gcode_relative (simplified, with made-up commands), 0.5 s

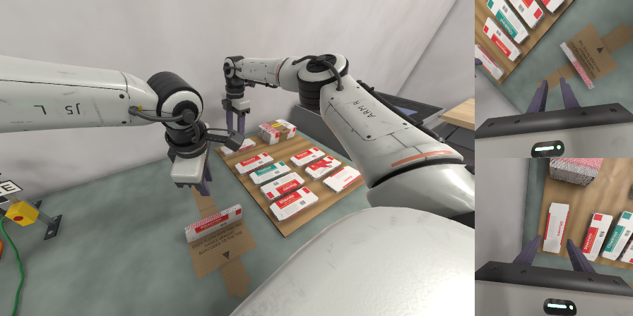R 620 -392 955, 2 0 -100, -100 5 -2, 68. L 416 -150 985, 20 -16 -97, -76 61 -25, 32. Base. Camera 139 -51 1315, 62 -46 -64, -59 -81 0

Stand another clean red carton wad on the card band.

T1 G91 G1 X0.7 Y1.0 Z-0.8 A0.2 B0.6 C-2.0 S67.9
T2 G91 G1 X12.2 Y-33.5 Z13.3 A-5.8 B-7.1 C-17.7 S32.0
